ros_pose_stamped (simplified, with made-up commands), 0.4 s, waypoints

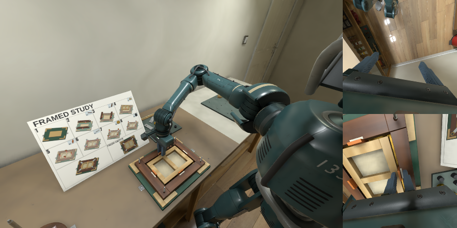R 370 -335 849, 0 1 -100, 50 -87 -1, 18. L 349 290 1057, 0 0 -100, 0 100 0, 110. Base. Camera 466 165 1432, -21 -79 -57, -98 21 6
right_pose: {position: {x: 0.3696, y: -0.3353, z: 0.8490}, orientation: {x: -0.966, y: -0.257, z: -0.002, w: 0.005}}
right_gripper: {position: 0.0183}
left_pose: {position: {x: 0.3486, y: 0.2897, z: 1.0566}, orientation: {x: 0.000, y: -1.000, z: 0.000, w: 0.000}}
left_gripper: {position: 0.1100}
base: {forward: 0.0000, left: 0.0000, turn_left: 0.000}

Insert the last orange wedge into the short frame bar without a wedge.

right_pose: {position: {x: 0.3683, y: -0.3555, z: 0.8706}, orientation: {x: -0.966, y: -0.257, z: -0.002, w: 0.005}}
left_pose: {position: {x: 0.3487, y: 0.2897, z: 1.0566}, orientation: {x: 0.000, y: -1.000, z: 0.000, w: 0.000}}
base: {forward: -0.0002, left: 0.0001, turn_left: 0.000}
